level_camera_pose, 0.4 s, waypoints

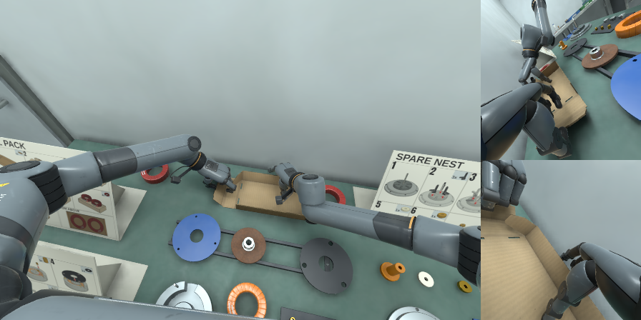R 144 695 437, -4 98 18, -30 -19 94, 70, tips 16 -13 121, 29 104 124, 6 44 75, -13 40 67. L -67 685 403, 12 99 -1, -98 12 16, 22, tips 17 -20 106, 26 -73 109, 6 -44 75, -13 -40 67. Base. Head 6 52. Camera 718, 0 79 62, 100 0 0
R536674359496598518470481594070t500500500i500500500m500500500r500500500 L483671351512599499402512516022t500500500i500500500m500500500r500500500 B500500500 E500500

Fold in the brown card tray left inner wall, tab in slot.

R536676359495598520471480594057t508505502i501501500r500500499 L488671350491600502402491517014t500492500m500499500 E499499
